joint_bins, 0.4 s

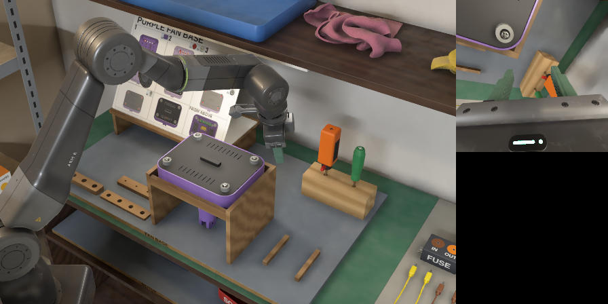R joints 55 46 61 9 55 35, 417 -572 1025, 28 -18 -94, 96 -4 29, 60. Torso joints 482. Camera -757 -458 1908, 79 1 -61, 1 -100 -1

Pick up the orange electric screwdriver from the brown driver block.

134 132 128 149 101 59 140 128
